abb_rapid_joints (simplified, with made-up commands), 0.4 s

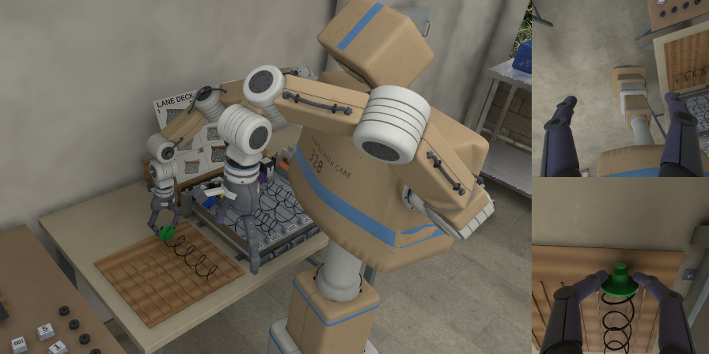R joints 54 53 -93 62 -51 -4 -98, 336 -495 39, 0 0 -100, -97 -26 0, 36, tips 0 -27 146, 0 26 147. L joints 136 3 -116 82 -76 48 -106, 394 111 495, 0 0 -100, 0 -100 0, 126, tips 0 75 146, 0 -74 147. Torso joints 722. Base. Camera 727 729 1105, -44 -71 -55, -88 47 9
T_ROB_R: MoveAbsJ [53.5,53.5,-92.6,61.6,-51.5,-3.9,-97.6], v10, fine, tool0;
T_ROB_R: g_MoveTo 36.1;
T_ROB_R: Set_thumb [0.0,-26.7,146.4];
T_ROB_R: Set_index [0.0,26.0,146.6];
T_ROB_L: MoveAbsJ [135.8,2.8,-115.9,81.6,-75.5,48.3,-105.7], v10, fine, tool0;
T_ROB_L: g_MoveTo 126.1;
T_ROB_L: Set_thumb [0.0,74.6,146.0];
T_ROB_L: Set_index [0.0,-74.0,146.6];
Set_torso [721.7];
Set_base [0.0,0.0,0.0];

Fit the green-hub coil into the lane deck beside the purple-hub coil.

T_ROB_R: MoveAbsJ [53.4,53.0,-92.7,60.9,-51.2,-3.7,-97.8], v10, fine, tool0;
T_ROB_R: g_MoveTo 20.4;
T_ROB_R: Set_thumb [0.0,-16.5,146.5];
T_ROB_R: Set_index [0.0,18.1,146.6];
Set_base [-0.1,0.0,0.0];
